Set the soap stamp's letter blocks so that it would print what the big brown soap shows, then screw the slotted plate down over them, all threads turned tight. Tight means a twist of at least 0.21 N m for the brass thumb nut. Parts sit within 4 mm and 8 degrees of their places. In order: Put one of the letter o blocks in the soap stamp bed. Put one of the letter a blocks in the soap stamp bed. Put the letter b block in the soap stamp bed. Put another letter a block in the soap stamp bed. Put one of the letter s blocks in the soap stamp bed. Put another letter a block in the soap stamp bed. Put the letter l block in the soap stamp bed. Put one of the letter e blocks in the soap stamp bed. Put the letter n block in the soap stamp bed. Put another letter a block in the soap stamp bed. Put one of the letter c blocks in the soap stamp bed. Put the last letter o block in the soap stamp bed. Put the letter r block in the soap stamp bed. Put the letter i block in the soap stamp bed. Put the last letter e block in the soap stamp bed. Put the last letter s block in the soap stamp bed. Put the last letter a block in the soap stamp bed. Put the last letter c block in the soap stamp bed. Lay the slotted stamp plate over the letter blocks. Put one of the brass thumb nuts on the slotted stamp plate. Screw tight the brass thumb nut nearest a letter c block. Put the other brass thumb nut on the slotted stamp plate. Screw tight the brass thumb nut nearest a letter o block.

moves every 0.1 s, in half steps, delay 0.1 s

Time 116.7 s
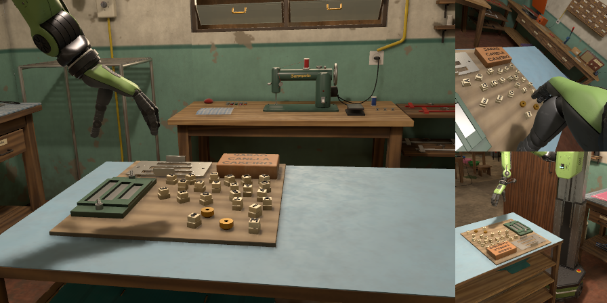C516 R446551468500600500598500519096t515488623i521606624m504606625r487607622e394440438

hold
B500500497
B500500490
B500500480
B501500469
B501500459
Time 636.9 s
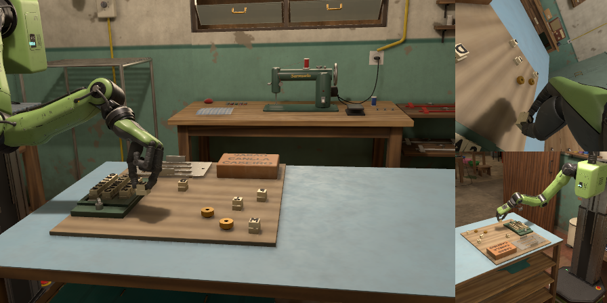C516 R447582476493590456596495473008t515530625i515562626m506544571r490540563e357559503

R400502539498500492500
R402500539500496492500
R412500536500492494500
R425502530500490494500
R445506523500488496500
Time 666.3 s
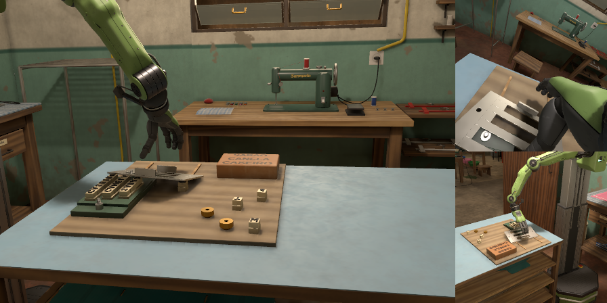C516 R451582531484599495533510594096t515470611i521624612m504625613r487625610e413474519

R494520500488498491500
R494524498483498487500
R496526498481498485500
R494526498481496485500
R494526496483496485500
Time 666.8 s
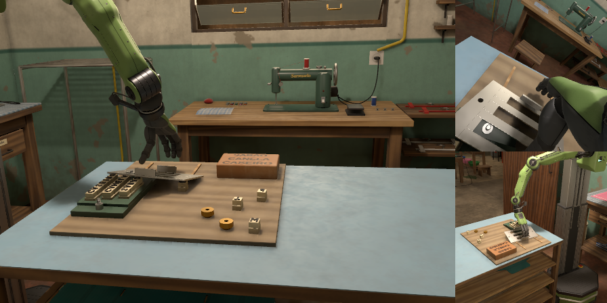C516 R450588530496598480532520593096t515470611i521624612m504625613r487625610e413473518

R494528496487496485500
R494526496489496484500
R496516498494496490500
hold
hold
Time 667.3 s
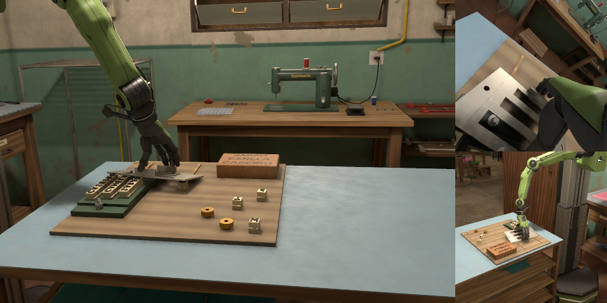C516 R450593529506596472531524592096t515470611i521624612m504625613r487625610e410476517

hold
Rt500503503i500495504m500495504r500494504
hold
Rt500503502i500495504m500495504r500495504
R500500500t500502501i500494504m500495504r500495503
Rt500502501i500494504m500495504r500495503
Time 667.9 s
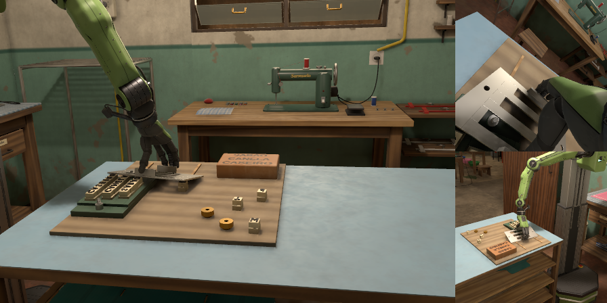C516 R450593529506596473532524592096t515473614i521618617m504619618r488618615e410476517

Ri500494504m500495504r500495503
Rt500499500i500499500m500494503r500496503
Rt500498498m500494503r500496503
Rm500494503r500496503
Rt500507503i500493503m500498500r500494503
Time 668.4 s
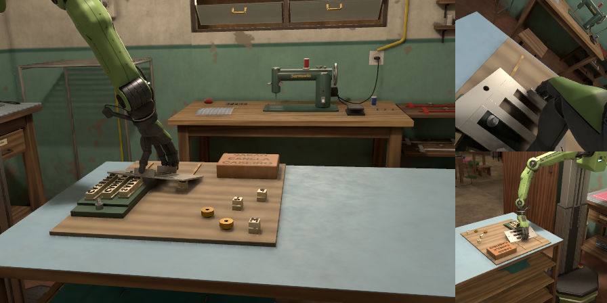C516 R450593529506596473532524592096t516474614i521615618m504612623r488612619e410476517

Rt500513506i500490505m500497500r500497501
Rt499518507i500487505m500494500r500495501
Rt499516506m500492501r500494502
Ri500486505r500495502
hold
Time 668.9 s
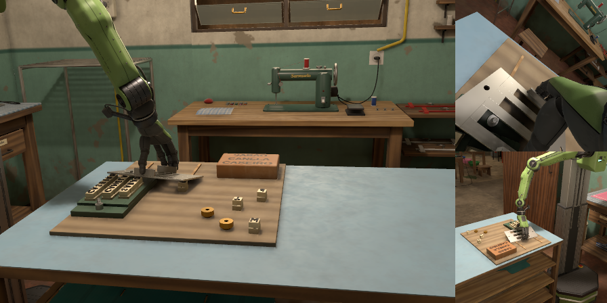C516 R450593529506596473531524592096t516477617i521614619m504612622r487612620e410476517

Rr501495502
hold
R500498498500502502500t498515504r501494502
R500492498502502504500
R502484498506502508500
R504478500509504512500
R508474498511504514500t497513504r500493502
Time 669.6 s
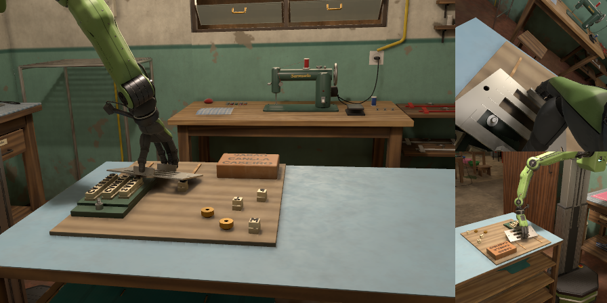C516 R450590528500597476532523592096t517478618i521615619m504612622r488612620e412474518

R514468493513504513500
R524466497517502511500
R534466506518502507500t496513504m501492502
R549470514518502499500
R561472515514500491500
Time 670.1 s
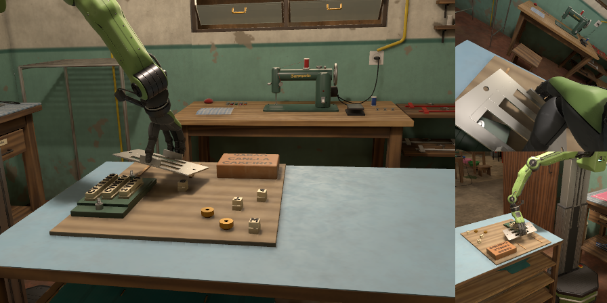C516 R457582530492599491533511594096t516478618i521614620m504612623r487612620e414475521

R567478513509498484500
R567488513507500478500
R557496509503500478500
R540500508501500482500t496513504m501492501r501494502
R524500505499500488500
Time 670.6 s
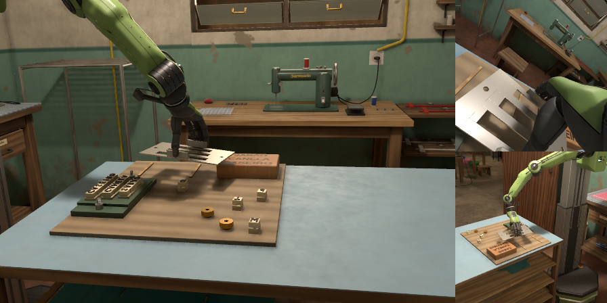C516 R473579533508600496533501594096t516477618i521614620m504612623r488612620e415481526

R510500502500500494500
hold
hold
hold
B500500497
Rt496512503 B500500487
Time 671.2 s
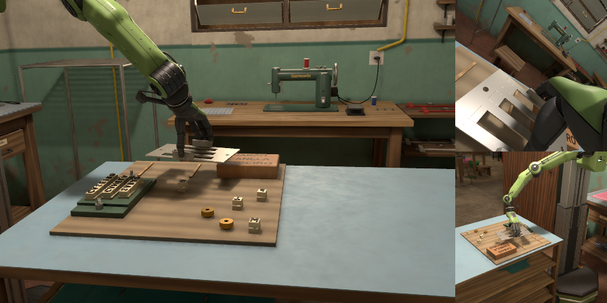C516 R475580533511599496533500594096t515477618i521614620m504612623r488612620e415482526

B500500472
B500500458
R498498496 B500500447
R498498496 B500500437
R498498496 B500500430
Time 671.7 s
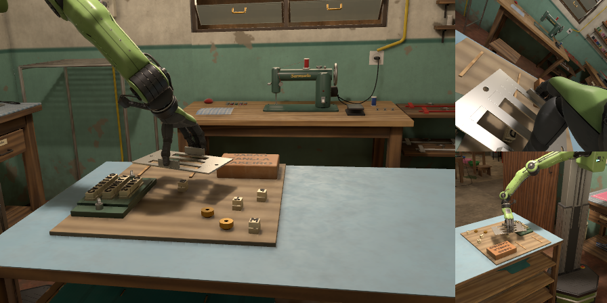C516 R466580507510599494548500588096t515478618i521614620m504612622r488612620e407482510

B500500425
Rt497510503m500491501r500493502 B500500424
B500500426
B500500430
B500500437
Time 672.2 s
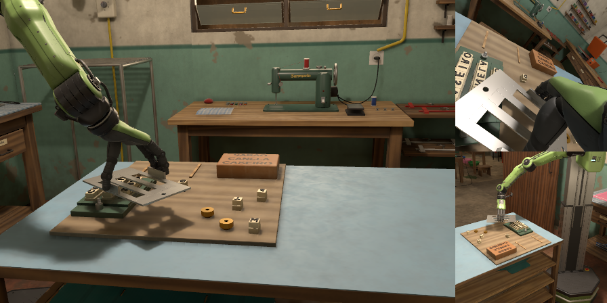C516 R443580466508599492570500572096t516477617i521614620m504612622r488611620e387482486

B500500446
B500500459
R502498504 B500500472
B500500487
R504498504
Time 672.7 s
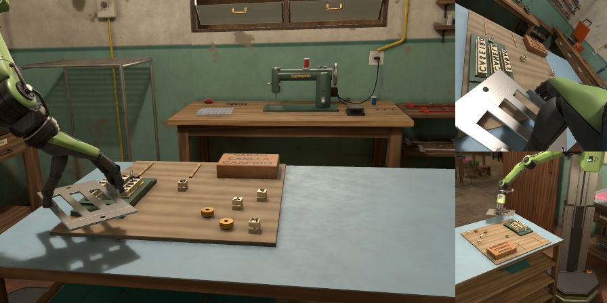C516 R428580449507599491579500561096t516477617i521614620m504612622r488611620e374482477

hold
hold
hold
hold
R503498520500492500500
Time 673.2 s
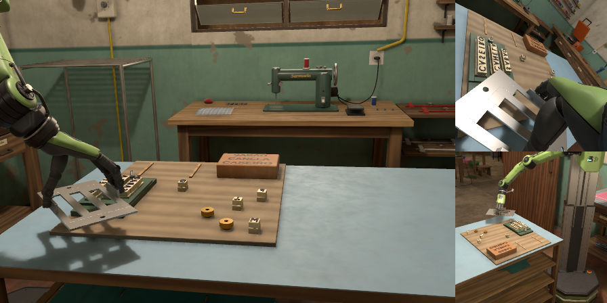C516 R428580450507599491579500562096t516477617i521614620m504612622r488611620e375482477

R508500542502484502500t496510503i499487504m501491502
R513500567502476502500
R516502585500472500500
R519502597500472500500
R519500605500476502500
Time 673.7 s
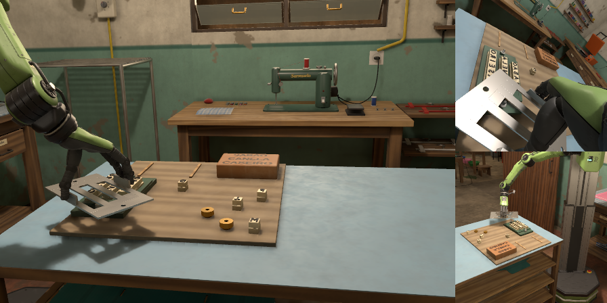C516 R432580468508599493564500577096t515477617i521613620m504612623r488611620e377476475

R521502607502484504500
R521502607500494504500
R521504607498502500500
R519502609498506496500
R517502609498516494500
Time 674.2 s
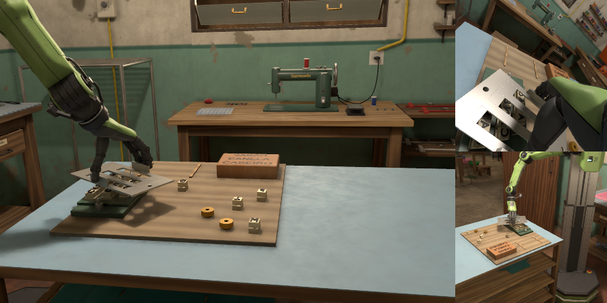C516 R437581497507599492561502580096t515477617i521613620m504612623r488611620e383472476

R519500609498528492500
R519500609502536490500
R519502607503538488500
R517504605501538488500
R519504607500538490500
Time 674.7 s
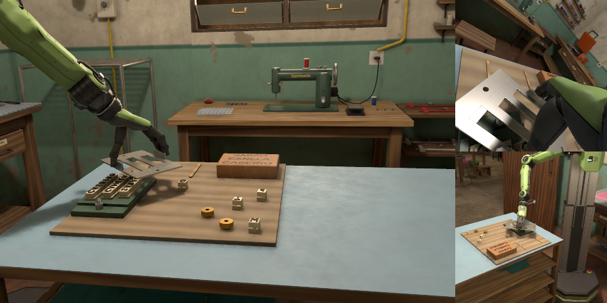C516 R442582525514598489582495557096t515477617i521613620m504612623r488611620e376486480

R519502609498538494500
R523502609498536500500
R523502603498528506500t498510503m501490502
R520502593500518508500
R514500573500510506500
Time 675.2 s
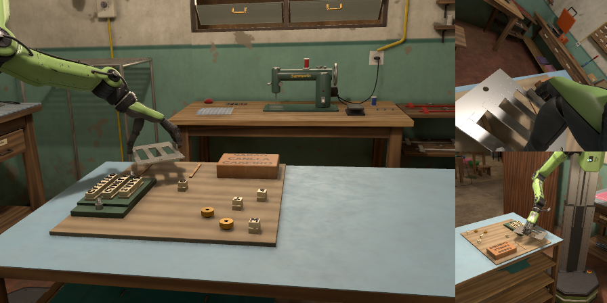C516 R448583553509598484595497532096t516477617i521613620m504611623r488611620e370513503

R510498552500504504500
R505498528
R500500510
R498500502502500500500
hold
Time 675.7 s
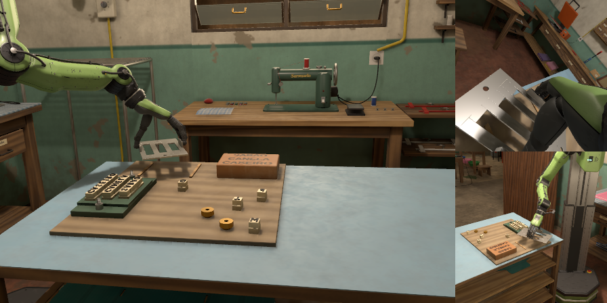C516 R449583560506599485595499530096t517477617i521613620m504611623r488611620e370518510

Rt495510503 B500500499
B500500491
B500500477
R498498498 B500500461
R498498496 B500500447
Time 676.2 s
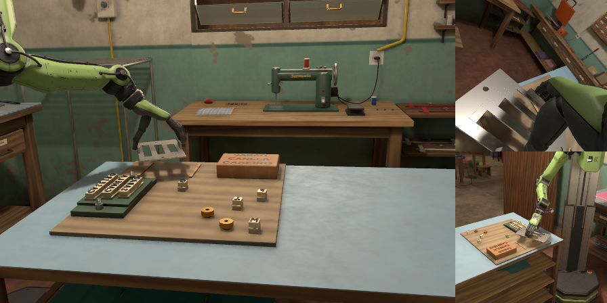C516 R448583552505599485597499524096t516477617i521613620m504611623r488611620e366518507

R498498496 B500500437
R498498498500500500500 B500500431
B500500428
B500500429
R500498500 B500500436
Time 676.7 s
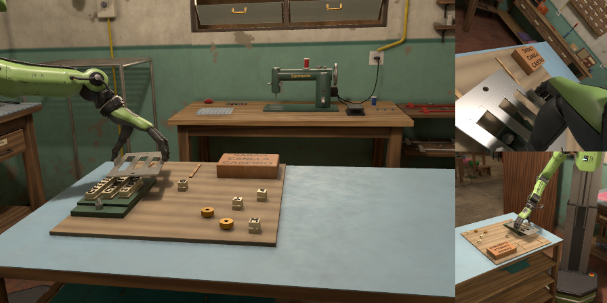C516 R439583517501599484600499499096t516477617i521613620m504611623r488611620e348518494

B500500446
B500500458
B500500472
R502498504
R502498506
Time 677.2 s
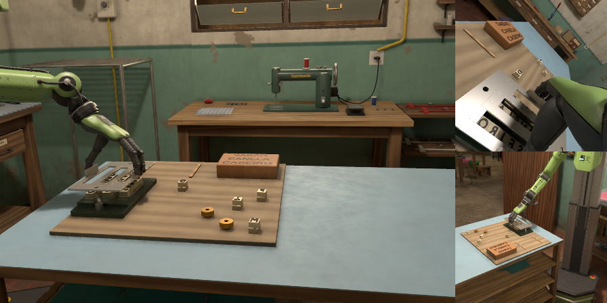C516 R430583500499599484599499486096t516477617i521613620m504611623r488611620e338518490

hold
hold
hold
hold
R500508500
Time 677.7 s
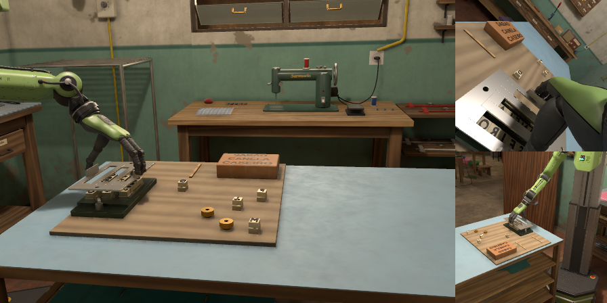C516 R431583501499599484599499486096t516477617i521613620m504611623r488611620e338518490

R500516498
R500512500
R500502500500500500500
hold
hold
R498502500
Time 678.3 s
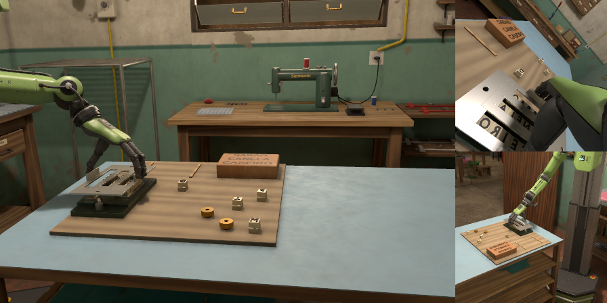C516 R431586501499599484599499486096t516477617i521613620m504611623r488611620e338518491

R498506500
R498506502500498500500
R500506502
R500506502
R500508500502500500500
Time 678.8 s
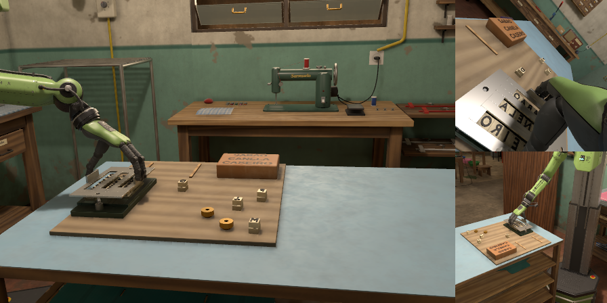C516 R431587501499599484599499487096t516477617i521613620m504611623r488611620e338519492

R500510500
R500510500
R500508502
R500510500502500500500
R500510500
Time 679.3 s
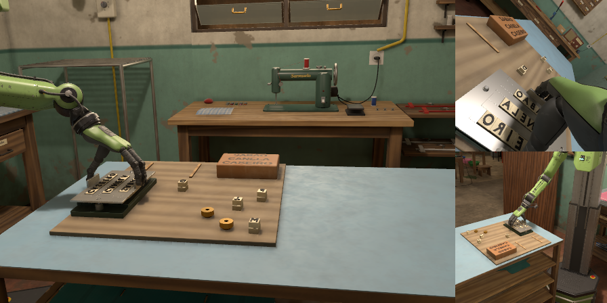C516 R431590501499599485599499487096t516477617i521613620m504611623r488611620e339520493

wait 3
Rt497510503i500488504m500491501r501494502
R500500500t498505502i500494502m500496501r501497501
Rt500499500i500501500m500501500r500501500
Rt500498499i500501499m500502499r500502499
R500500498t500498498i500502498m500502498r500503498
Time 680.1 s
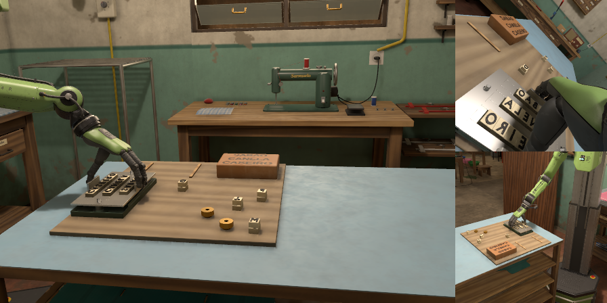C516 R431591501499599486599499487096t515475617i521615619m504613622r488613619e339520494

Rt505496497i500503497m500503497r500503497
Rt502494495i500507495m500509493r500507494
Rt498495496r500508494
Rt497500499i500503498r500507495
hold
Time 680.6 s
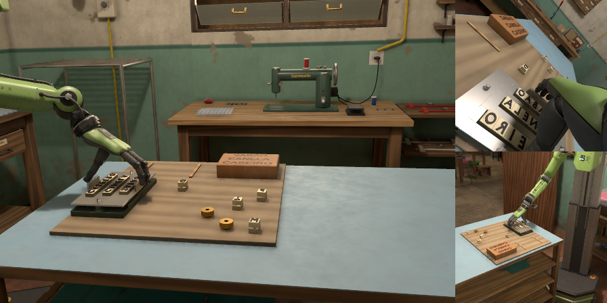C516 R431591501499599486599499487096t516469612i521622614m504622615r488622612e339520494

Rr500501499
R500496500t500502501
R500490500
R500482500
R500474502498500498500
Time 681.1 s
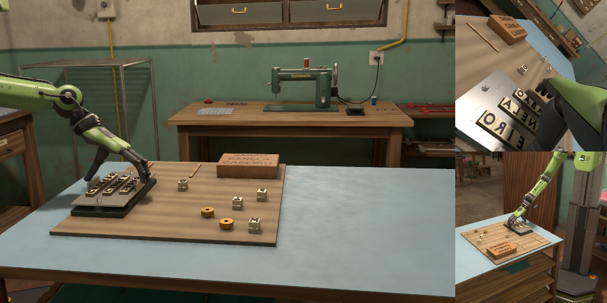C516 R431589501499599486599499487096t515472613i521622614m504623615r488623611e339519493

R498464502
R498456502498500498500
R500466500498500498500
R500484500
hold
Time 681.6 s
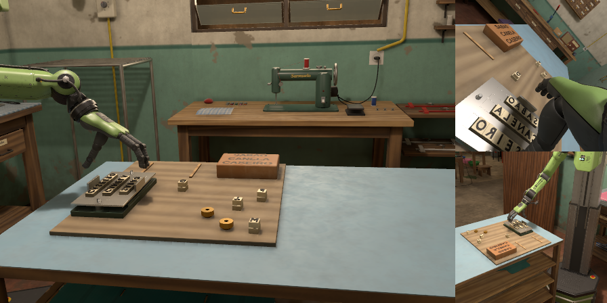C516 R431581501501599484599497487096t515472613i521622614m504623615r488623611e337517489

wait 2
Rt500500501i500499501m500499500
Rt500504503i501495504m500497502r500489504
Rt501509506i502490508m501492506r500454504
Rt500513508i502487509m502487509r501424478
Rt498512507i501488507m502487508r502434453
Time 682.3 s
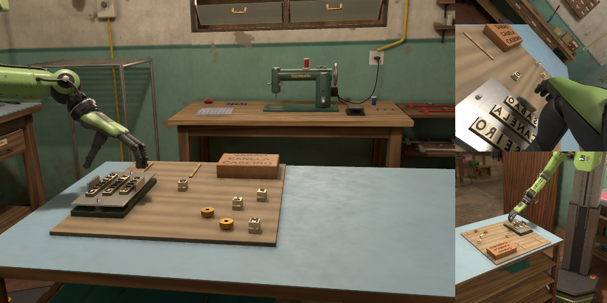C516 R431581501501599484599497487096t516478618i523616620m505618619r488591617e337517489

Rt500508504r502467457
Rt500503501
Ri501500500r501499493
Rt500501500i501499500m500499500r500500495
R508486498500506500500t500510501i500491500m500491500
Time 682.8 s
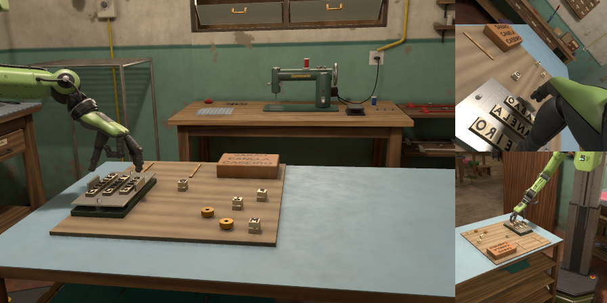C516 R431581501501599484599497487096t515487623i523604625m506607625r490540569e337517489

R520466491500518500500t500515502i500489500m500488500
R535442484502532500500t500514501m500488500
R549424480504546500500i500491499m500488500
R561412475504554500500i500488500m500488500
R567402471504558500500t500503498i500488500m500488500
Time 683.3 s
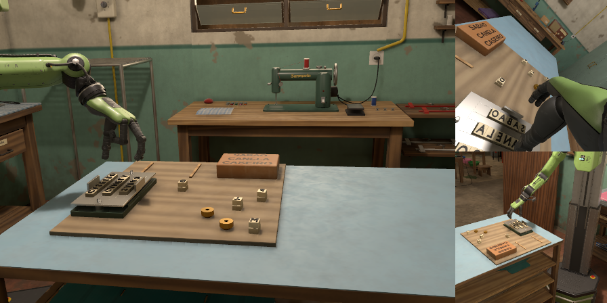C516 R439568497497599487592498461070t515504625i523588625m506589625r490540566e350516488

R569398469504556500500t500511500i500488500m500488500
R566398467504552498500t500513500i500495500m500490500
R564398467504544498500t500512500i500495500m500495500
R564398465502536498500t500501500i500498500m500499500
R564398467502526498500t500506499i500494499m500495499r500500499
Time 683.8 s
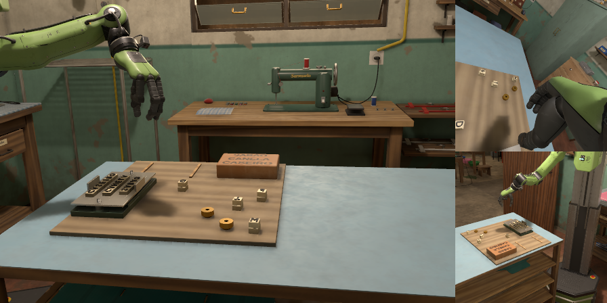C516 R457541490493600493564499423043t515517624i523575625m506575625r490540566e376509493

R563398469502516498500t499500500i500499500m500499500r501500500
R559406471502508498500t500509499i500497500m500496499r500500499
R551418474502504498500t500501501i500502501m500501501r500500501
R541432478502500498500t501506500i500498500m500498500r499500500
R531446484502498498500t500498500i500502500m500502500r500500501
